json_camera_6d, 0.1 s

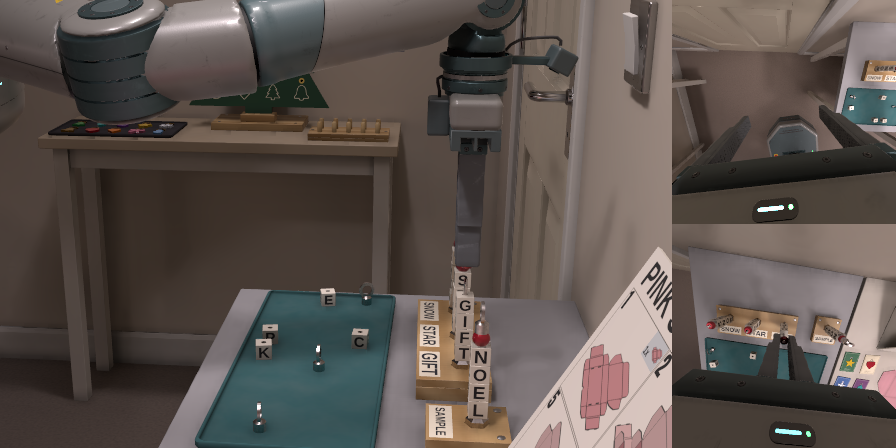R 135 27 982, 0 96 29, -9 29 -95, 15. L 80 -278 1430, -1 96 30, 9 30 -95, 128. Camera 468, 0 -96 -29
{"right": {"position": [0.135, 0.027, 0.982], "rotation": [0.996, 0.028, -0.087, -0.091, 0.291, -0.952], "gripper": 0.015}, "left": {"position": [0.080, -0.278, 1.430], "rotation": [0.996, -0.020, 0.086, 0.088, 0.295, -0.951], "gripper": 0.128}}

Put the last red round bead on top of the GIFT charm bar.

{"right": {"position": [0.135, 0.036, 0.986], "rotation": [0.996, 0.028, -0.087, -0.092, 0.291, -0.952], "gripper": 0.000}, "left": {"position": [0.080, -0.278, 1.430], "rotation": [0.996, -0.021, 0.086, 0.088, 0.294, -0.952], "gripper": 0.128}}
